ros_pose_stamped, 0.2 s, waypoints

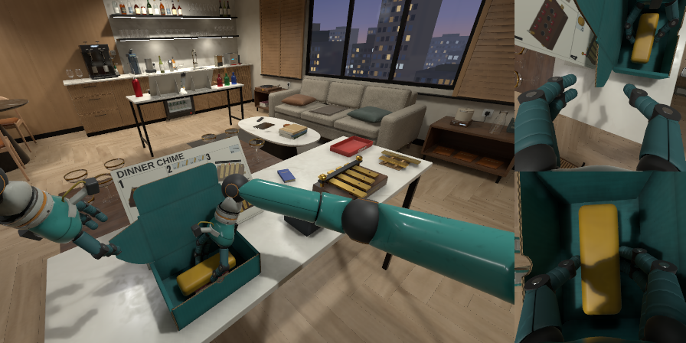R 597 40 843, -5 47 -88, 100 9 0, 51, tips 0 -34 145, 12 33 146, -12 33 146. L 635 222 1033, 39 -36 -85, -92 -24 -32, 68, tips 0 43 146, 12 -42 147, -12 -42 146. Base. Camera 163 134 1366, 75 -45 -49, -53 -85 -4
right_pose: {position: {x: 0.5967, y: 0.0403, z: 0.8429}, orientation: {x: -0.653, y: -0.717, z: -0.162, w: 0.181}}
right_gripper: {position: 0.0506}
right_thumb: {thumb_x: 0.0000, thumb_y: -0.0345, thumb_z: 0.1451}
right_index: {index_x: 0.0115, index_y: 0.0332, index_z: 0.1463}
right_middle: {middle_x: -0.0115, middle_y: 0.0332, middle_z: 0.1462}
left_pose: {position: {x: 0.6349, y: 0.2223, z: 1.0328}, orientation: {x: 0.736, y: -0.618, z: 0.276, w: 0.016}}
left_gripper: {position: 0.0677}
left_thumb: {thumb_x: 0.0000, thumb_y: 0.0431, thumb_z: 0.1455}
left_index: {index_x: 0.0115, index_y: -0.0417, index_z: 0.1469}
left_middle: {middle_x: -0.0115, middle_y: -0.0418, middle_z: 0.1464}
base: {forward: 0.0000, left: 0.0000, turn_left: 0.000}

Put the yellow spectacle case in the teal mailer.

right_pose: {position: {x: 0.5967, y: 0.0404, z: 0.8449}, orientation: {x: -0.649, y: -0.721, z: -0.161, w: 0.182}}
right_gripper: {position: 0.0540}
right_thumb: {thumb_x: 0.0000, thumb_y: -0.0365, thumb_z: 0.1451}
right_index: {index_x: 0.0115, index_y: 0.0360, index_z: 0.1464}
right_middle: {middle_x: -0.0115, middle_y: 0.0355, middle_z: 0.1463}
left_pose: {position: {x: 0.6349, y: 0.2222, z: 1.0328}, orientation: {x: 0.736, y: -0.620, z: 0.273, w: 0.016}}
left_gripper: {position: 0.0436}
left_thumb: {thumb_x: 0.0000, thumb_y: 0.0316, thumb_z: 0.1456}
left_index: {index_x: 0.0115, index_y: -0.0305, index_z: 0.1470}
left_middle: {middle_x: -0.0115, middle_y: -0.0318, middle_z: 0.1464}
base: {forward: -0.0001, left: 0.0004, turn_left: 0.000}
